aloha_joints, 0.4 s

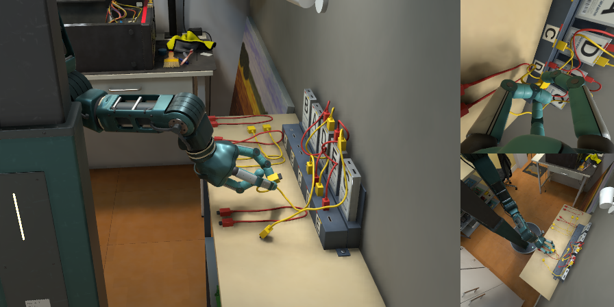R joints 117 7 91 18 -85 -21, -50 -469 67, 5 -86 -50, -20 -50 84, 17, tips 0 15 120, 15 9 151, -16 9 154. Torso joints 720. Base. Camera -1047 -286 688, 87 -9 -48, -11 -99 0
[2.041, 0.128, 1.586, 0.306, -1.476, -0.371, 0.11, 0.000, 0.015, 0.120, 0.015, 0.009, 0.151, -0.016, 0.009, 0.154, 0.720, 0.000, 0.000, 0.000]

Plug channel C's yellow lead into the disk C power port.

[2.071, 0.115, 1.574, 0.489, -1.385, -0.198, 0.01, 0.000, 0.015, 0.119, 0.000, 0.001, 0.142, 0.003, -0.003, 0.143, 0.720, 0.000, 0.000, 0.000]
